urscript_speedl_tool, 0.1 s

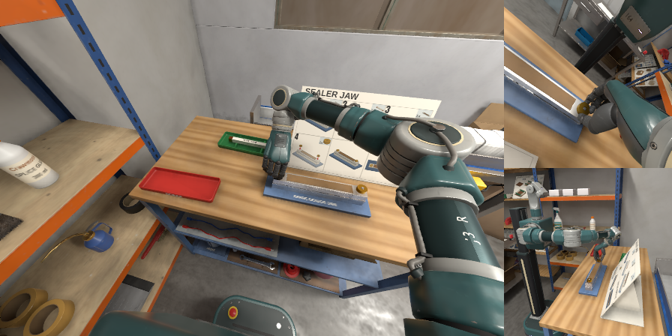R 91 434 368, -1 100 2, -19 2 -98, 15, tips 20 33 124, 20 69 127, 3 56 122, -12 58 122, -27 60 110. Base. Camera 518, 0 75 66, 100 0 0

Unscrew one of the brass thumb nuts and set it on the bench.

speedl(in_tool([-0.011, -0.009, 0.008, 0.01, -0.03, -0.01]), a=5)
rq_move(254)
set_thumb([0.000, 0.000, 0.000])
set_index([0.000, 0.000, 0.000])
set_middle([0.000, 0.000, 0.000])
set_ring([0.000, 0.000, 0.000])
set_little([0.000, 0.000, 0.000])
set_base([0.000, 0.000, 0.00])
